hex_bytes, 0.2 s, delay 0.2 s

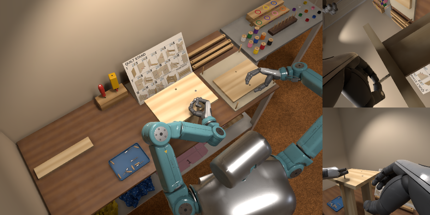R 414 1170 807, -68 55 -48, -70 -32 64, 38, tips 15 20 124, 21 73 125, 4 73 125. L 114 1183 726, -80 18 57, -56 8 -82, 0, tips 18 -38 106, 19 -52 108, 6 -45 63. Base. Camera 2397, -2 86 51, 100 2 0

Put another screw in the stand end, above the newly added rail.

80080080080080080099C80080080080080080080080080084680580B800800800FFF800800800800800800800800800800800800
